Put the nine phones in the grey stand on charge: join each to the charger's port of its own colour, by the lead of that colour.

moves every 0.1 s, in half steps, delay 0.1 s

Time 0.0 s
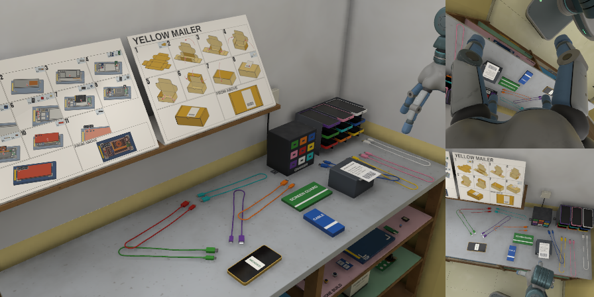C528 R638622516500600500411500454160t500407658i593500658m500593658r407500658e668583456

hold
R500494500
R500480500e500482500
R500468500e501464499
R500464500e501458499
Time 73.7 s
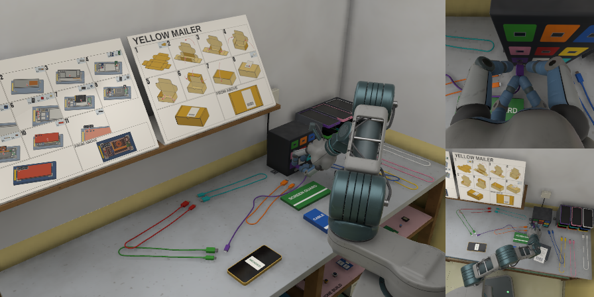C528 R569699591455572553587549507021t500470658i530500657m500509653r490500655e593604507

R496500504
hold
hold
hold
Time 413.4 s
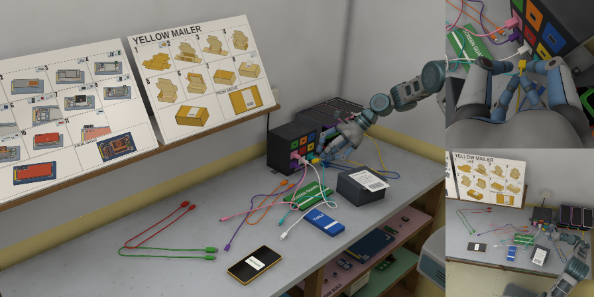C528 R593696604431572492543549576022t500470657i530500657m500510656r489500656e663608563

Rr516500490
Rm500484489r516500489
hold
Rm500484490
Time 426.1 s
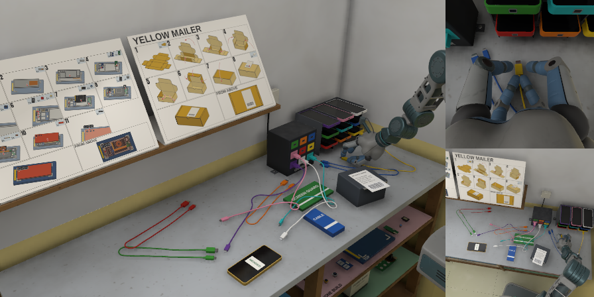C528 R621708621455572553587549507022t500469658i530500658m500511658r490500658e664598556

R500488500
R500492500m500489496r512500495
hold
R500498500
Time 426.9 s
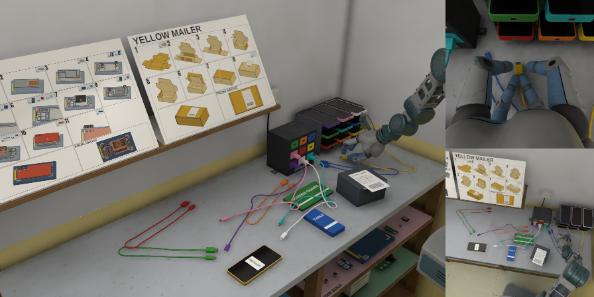C528 R621705621455572553587549507022t500469658i530500658m500510660r490500660e664596554

R500514500
R500514500
R500510500
hold
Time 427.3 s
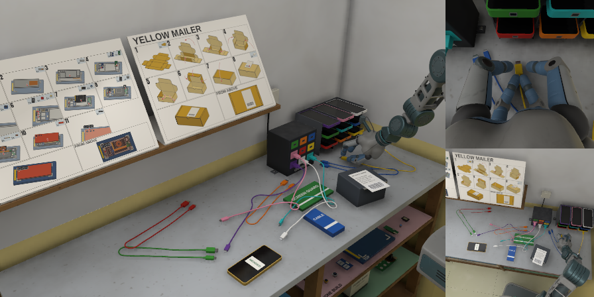C528 R621707621455572553587549507022t500469658i530500658m500510660r490500660e664597556

hold
hold
R500498500t500512500i487500500m500495498r505500498
R500496500
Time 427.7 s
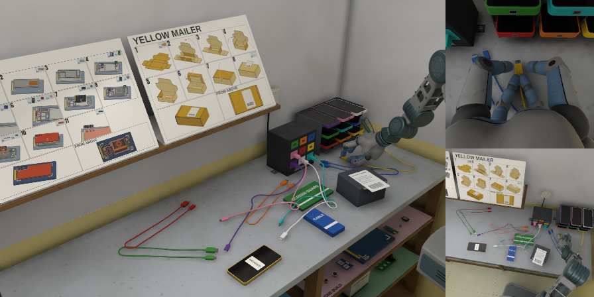C528 R621708621455572553587549507022t500469658i530500658m500510660r490500660e664598556

R500494500i491500499r506500497
R500494500t500505500i495500500m500501498r499500498
R500496500i498500500m500508497r492500497
Ri498500500m500509496r490500496
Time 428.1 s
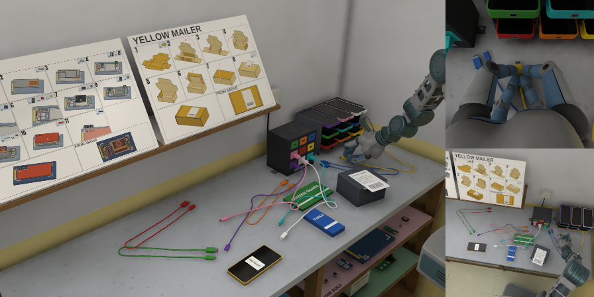C528 R621707621455572553587549507011t500481658i519500657m500511660r489500660e664597555

R499502501500494500500m500508497
R496506504500488500500m500503500r497500500
R495508507500486500500m500499501r501500501
R494506508500488500500
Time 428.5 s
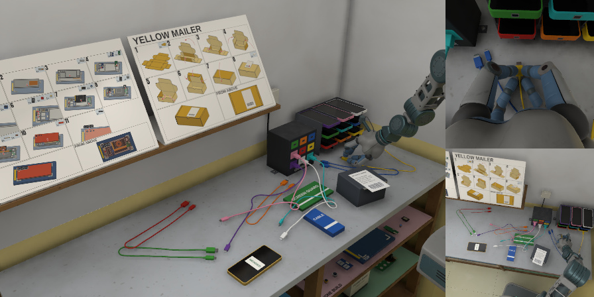C528 R621707621453572551586549510018t500483658i517500658m500519656r480500656e665598556

R495508507500492500500
R494508505
R496508504m500501501r499500501
hold
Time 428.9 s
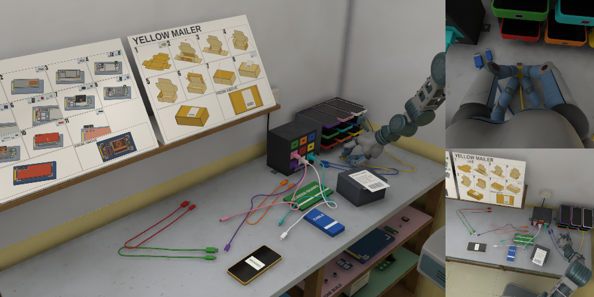C528 R620708623450572548586549516014t500483658i517500658m500515656r485500656e666600558

Rm500503502r497500502
hold
Rm500504503r496500503
Rm500505503r495500503
hold
R499504501m500506503r494500503
hold
Rm500507503r493500503
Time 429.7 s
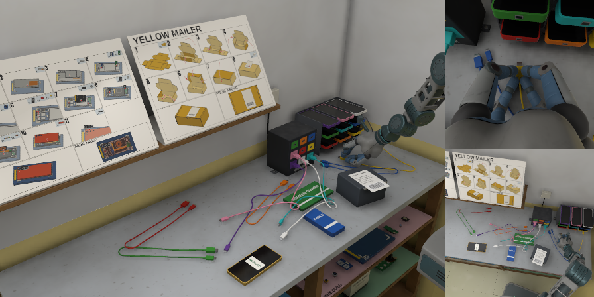C528 R620708623450572548586549516013t500483658i517500658m500515657r485500657e666600558

R500504500m500507502
Rr493500502
Rm500507502r493500502
Rm500507502r493500502
hold
Rt500489499i509500499m500489497r511500497
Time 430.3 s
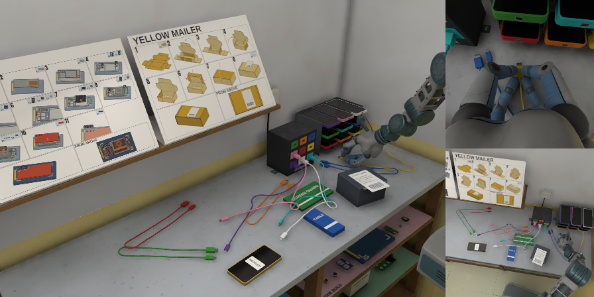C528 R619708623450572548585549516015t500483658i517500658m500517657r483500657e666600558

Rt500487500m500485495r515500495
Ri510500500m500486495
Rt500495500i508500500
Rm499493497
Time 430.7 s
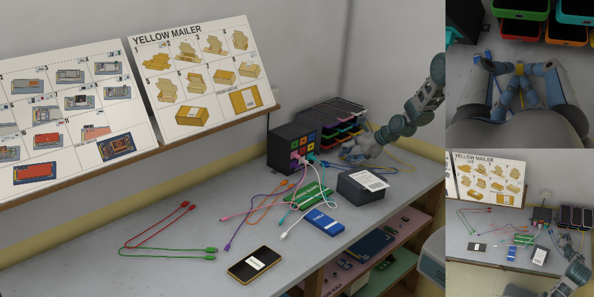C528 R620708623450572548586549516019t500471658i525500657m500509656r491500656e666600558

Rr507501496
Rr507501496
Rm499493496r507501496
Rm499493496r507501496
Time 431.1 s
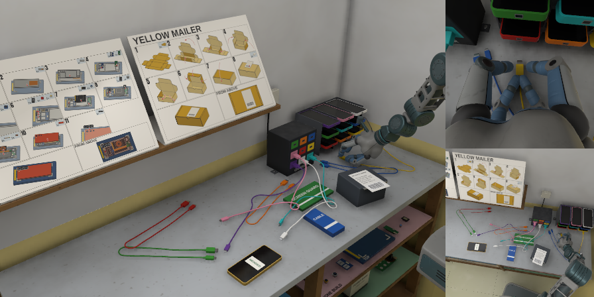C528 R620708623450572548586549516020t500470657i530500657m500509656r491500656e666600558

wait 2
R500496500
R500490500
R500486500
R500486500
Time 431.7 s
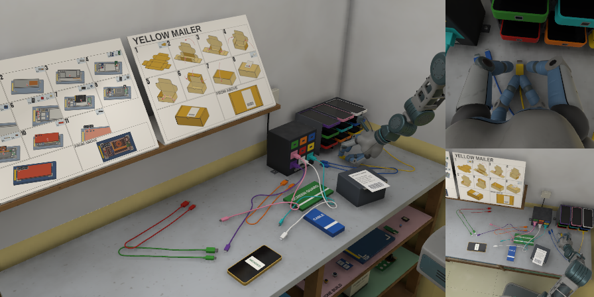C528 R620708623450572548586549516020t500470657i531500657m500509656r491500656e666600558

R500490500
R500492500
hold
hold
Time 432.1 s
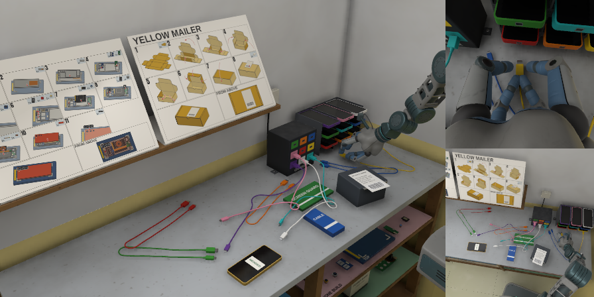C528 R620705623450572548586549515020t500470657i531500657m500509656r491500656e666598557

hold
R503480495
R502458487
R489448472497502497500
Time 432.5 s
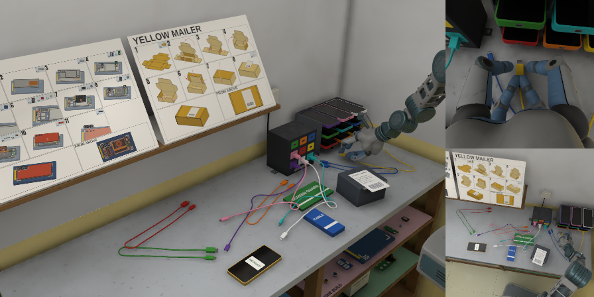C528 R620704623450572548586549516020t500470657i531500657m500509656r491500656e666597556

R470450460495504494500
R455452455495504494500
R449454452493504495500
R445462450493506495500
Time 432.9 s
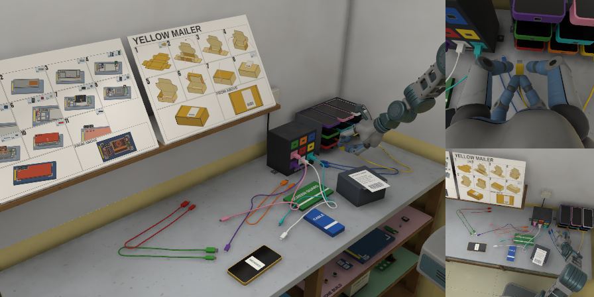C528 R615693615453574547587547513020t500470657i531500657m500509656r491500656e662587544

R438470451496506496500
R431480455497506497500e457484455
R429490459499508499500e455492465
R438500469500508500500
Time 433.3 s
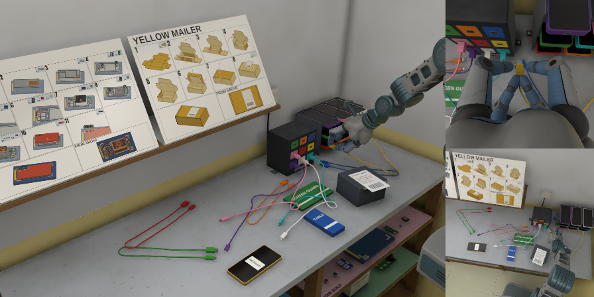C528 R602686605457577547589545507020t500470657i531500657m500509656r491500656e653582533

R449506478500506500500
R469508492
R487510503
R497506505
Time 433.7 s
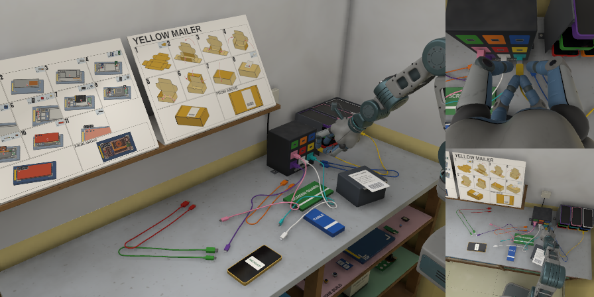C528 R591687600459577548589545503020t500470657i531500657m500509656r491500656e645582530

hold
R500500500
hold
hold
hold
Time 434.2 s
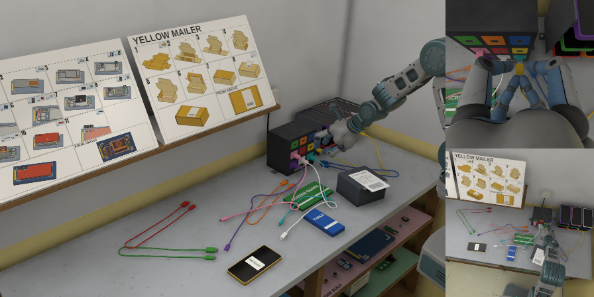C528 R591688601459577548589545503020t500470657i531500657m500509656r491500656e644583531

hold
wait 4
R492500509495504494500
R485500516491506490500
R481502517
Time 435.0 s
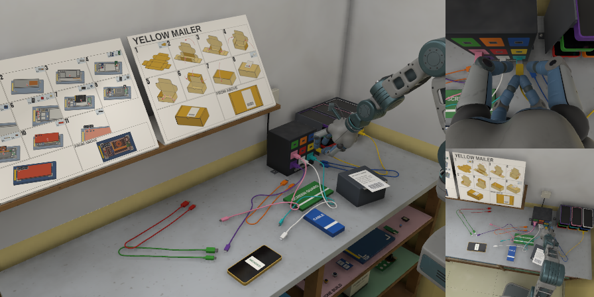C528 R590688602462580547590543501020t500470657i531500657m500509656r491500656e643583531

R485502516499502499500
R491500514
R492498509
hold
